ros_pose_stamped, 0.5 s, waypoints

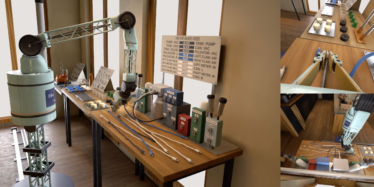R 490 395 29, -45 54 -71, 77 64 0, 14. Base. Camera 947 -1480 639, -12 96 -24, 99 13 2
pose: {position: {x: 0.4896, y: 0.3954, z: 0.0287}, orientation: {x: -0.391, y: -0.838, z: -0.161, w: 0.345}}
gripper: {position: 0.0136}
base: {forward: 0.0000, left: 0.0000, turn_left: 0.000}

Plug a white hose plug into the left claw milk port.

pose: {position: {x: 0.4861, y: 0.3985, z: 0.0720}, orientation: {x: -0.391, y: -0.838, z: -0.161, w: 0.345}}
gripper: {position: 0.0000}
base: {forward: 0.0000, left: 0.0000, turn_left: 0.001}
